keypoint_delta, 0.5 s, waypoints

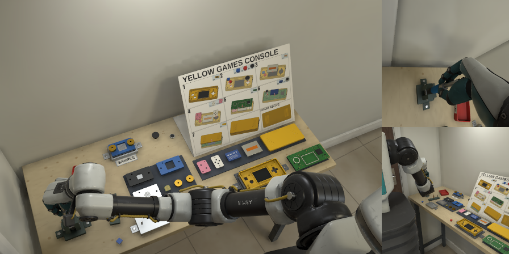R -317 1056 479, 1 100 0, -98 1 20, 8, tips 17 35 123, 24 56 126, 6 59 125, -9 40 62, -21 39 56. Base. Camera 1993, 3 80 60, 100 -4 0

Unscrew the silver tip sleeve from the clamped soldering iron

R500499502486499520513499480t500513496i498492497m500494498r500501496l500501496
